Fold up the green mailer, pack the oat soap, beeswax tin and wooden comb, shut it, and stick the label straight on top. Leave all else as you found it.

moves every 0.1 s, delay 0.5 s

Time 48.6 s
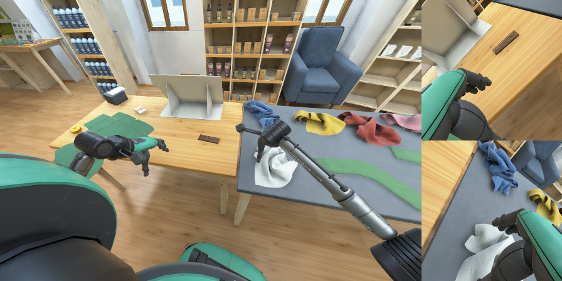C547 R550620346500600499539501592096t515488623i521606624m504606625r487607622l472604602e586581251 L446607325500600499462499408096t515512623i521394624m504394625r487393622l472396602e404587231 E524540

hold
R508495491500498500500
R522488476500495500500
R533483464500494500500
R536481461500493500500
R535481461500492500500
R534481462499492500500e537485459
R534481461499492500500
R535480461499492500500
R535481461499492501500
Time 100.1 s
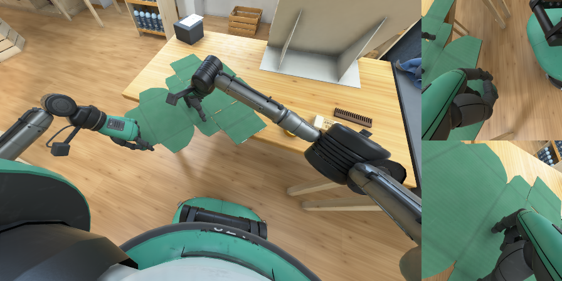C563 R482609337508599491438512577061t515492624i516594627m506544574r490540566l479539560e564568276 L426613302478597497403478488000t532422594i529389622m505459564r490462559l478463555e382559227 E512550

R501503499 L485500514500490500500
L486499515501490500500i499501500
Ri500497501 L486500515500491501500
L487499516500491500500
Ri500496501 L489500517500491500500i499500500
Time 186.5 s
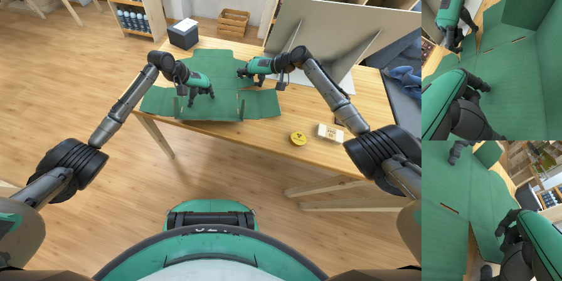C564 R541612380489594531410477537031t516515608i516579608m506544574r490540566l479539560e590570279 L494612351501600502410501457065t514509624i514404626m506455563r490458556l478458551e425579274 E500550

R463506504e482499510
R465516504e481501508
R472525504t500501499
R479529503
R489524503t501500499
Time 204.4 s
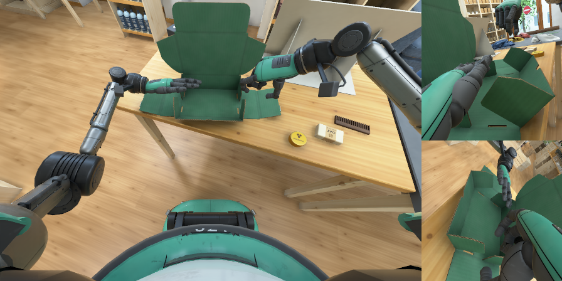C564 R538583332494599516403491524033t516513609i515580610m506544574r490540566l479539560e616558260 L475608342559575470420549465028t555396574i526359600m504347602r483355597l460374582e423582269 E500550

Rt498478511i507518510m499547546 Ll494508507
Rt499483505i506513503m501559531 Ll494508506
Rt500490500i506505500m502536511 Ll494507505
Rt500496499i503503499m502522501 Ll494507504
hold
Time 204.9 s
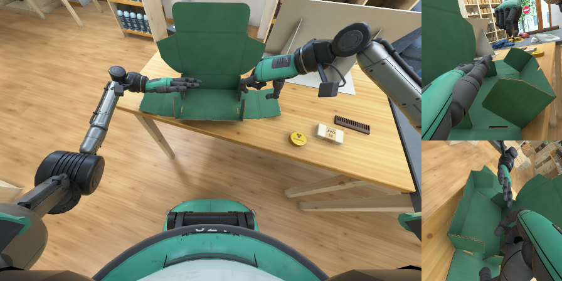C564 R538583332494599516403491524037t516512613i515584615m506543579r490540566l479539560e616558260 L475607342559575470420549465028t555396574i526359600m504347602r483355597l460376585e423582270 E500550

Ll494506504
L500513498l494507504
R499502501t500501501i500502500m500499500 Ll494506504
R487504490t500504501i500499500m500498500l500500499 Ll495506504
R473506477499501501500t500502501i501500500l501500500 Ll495503502
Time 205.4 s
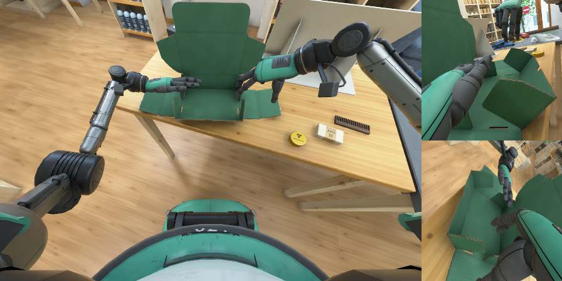C564 R538583332494599516403491524096t516489623i523605625m506600626r490540566l479539560e616558260 L475607342559575470420549465028t555396574i526359600m504347602r483355597l460378586e423582270 E500550

R464506468498501501500t500502501i500499500m500498500 Ll495504504
R463506466498501501500t500502501i500499500 L500512499l495503503
R462506467498501501500t500503501m499500500 L500513499l496504505
R463509469498501501500t500508502i500497501m500497500r500500499l500501499
R465516477498500501500t499500500i500499500m500501500r499500500l500501500
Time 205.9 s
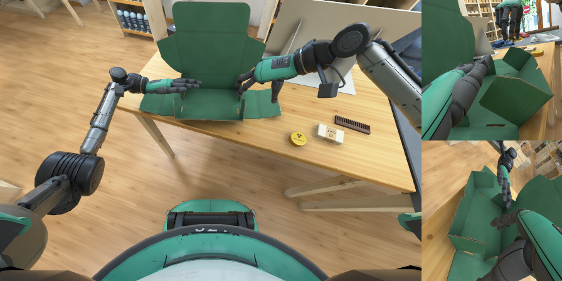C564 R537583330494599516403491524096t515489623i524603625m507605626r490540566l479539560e616559259 L475608342559575469420548464028t555396574i526358600m504347602r483355597l459380586e423582269 E500550

R468523487t500504501i500497501m500498500r500500499e485516507
R470529495t500507501i500496501m500496500r500500497l500500498 Ll496506507
R473531501t500511502i500495501m500494500
R480524511r500500497
R490514522t500491498i500505499m500502500r500500502l500500502
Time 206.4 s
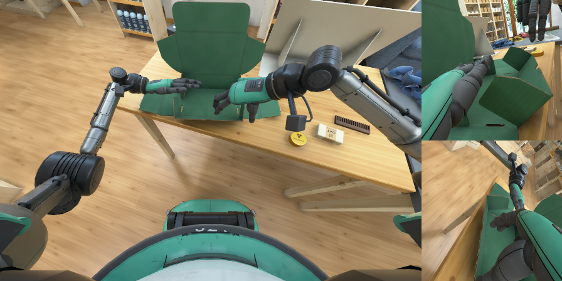C564 R519586313494599514404490526093t515494625i524601625m506603626r490540566l479539559e613563260 L475608342559575469420548464028t555396574i526358600m504347602r483355597l459377583e423582269 E500550

R497505529r500500502l500500502 Ll497507507
R500502531 Ll497507508
R501500529r500500502
R501500526r500500501 Ll496507508
R501501517m499501500
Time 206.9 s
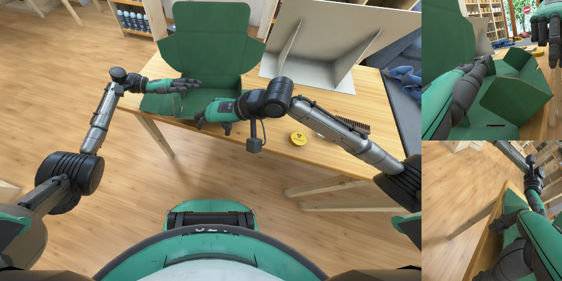C564 R505599310493599512404490526077t515504627i524595627m506598626r490540563l479539557e604572263 L475608342559575469420549464028t555396574i526358600m504347602r483355597l459376583e423582269 E500550

R500501509
L500514497l496507508
hold
Ll496508508
Rm498500500 L500518498493500501500l496509509
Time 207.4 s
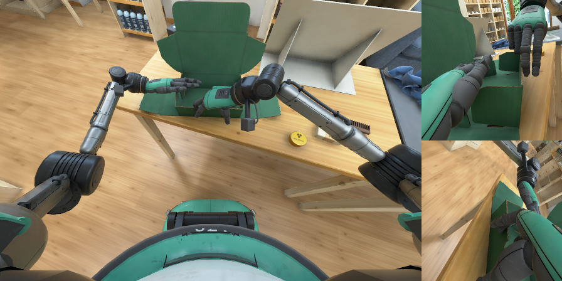C564 R504600323493599513404490525094t515493624i524601626m507601625r490540566l478539559e600572269 L475608342559575470420549465028t555396574i526358599m504347602r483355597l460376583e423582270 E500550

L500523500501499502500l496509509
L499526502507499503500i500499499l496509508
Rm499499499 L499526503509499504500
L499523503507499503500l496507506
L501519502502499502500i500499498
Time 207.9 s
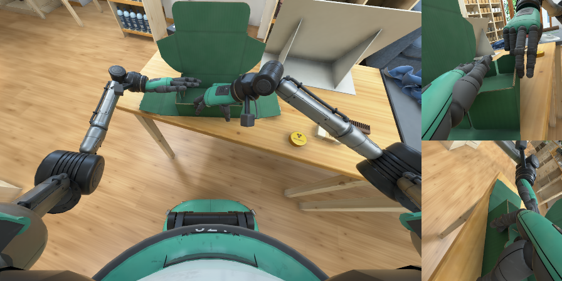C564 R504599325493599513404490525094t515492624i524601626m507602625r490540566l478539559e599572269 L475607342559575470420549465028t555396574i526358599m504347602r483355597l460376584e423581270 E500550

L502518501498499502500
L503519500497499501500
Rm500500501 L503519499496499501500i500500499l498505503
L502518499494500501500l498504503
Rm500501501 Li500499499l499504502
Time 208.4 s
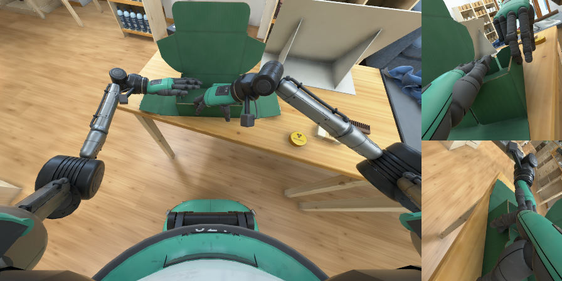C564 R504599325493599513404490525094t515492624i524601626m506601625r490540566l478539559e599572269 L475611345556582489418553477028t555396574i526358599m504347602r483355597l459379588e423584267 E500550

L501518498i501496495l500504502
Ll500503501
Ll500502500
Lt502502501l499500498
Lt503502502l499500499
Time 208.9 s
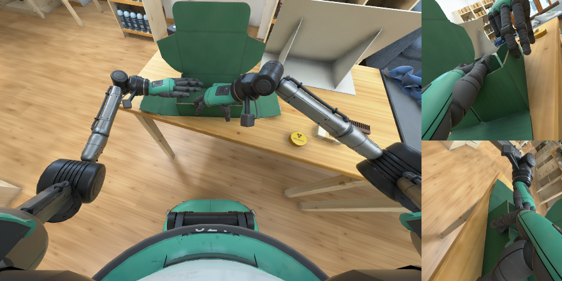C564 R504599325493599513404490526094t515492624i524601626m506601625r490540566l478539559e599572269 L475612347556583496418554480027t555396574i526361602m504347602r483355597l458380589e423585266 E500550

Lt504503502l499499498
L501514497l499498498
L501515497t504503502l498502503
L501516497t504503503l498503505
L501517497
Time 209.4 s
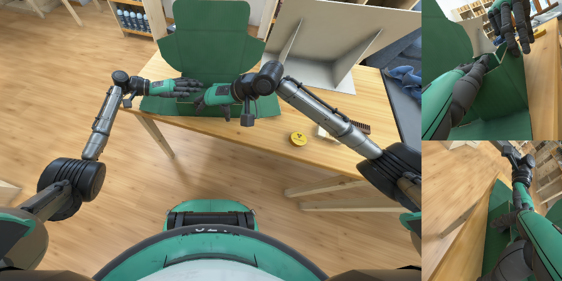C564 R504599325493599513404490526094t515492624i524601626m506602626r490540566l478539559e599572269 L475613347555583493418553479026t552394573i527359601m504347602r483355597l461379585e424584266 E500550

Lt504503503l498504506
Lt504503503l498505506
Lt504503503
Lt505504502l497505505
R507497497 Lt505504503l497505505
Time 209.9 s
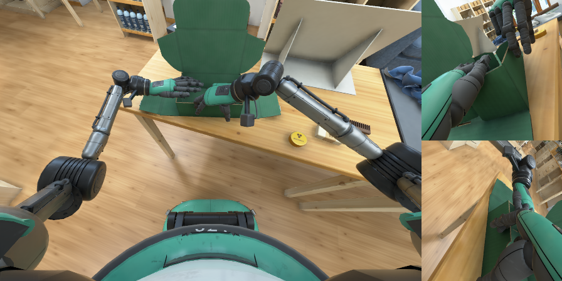C564 R504599325493599513404490526094t515492624i524601626m506602626r490540566l478539559e599572269 L475613347555583492418553478027t554395573i527359601m504347602r483355597l461376582e424584267 E500550

R521490489 Lt501502503
R536486486500499500500 Lt498501503
R547486492 Lt501502502l497504505
R552489498499498500500 Lt504504502
R555490502 Lt505504502
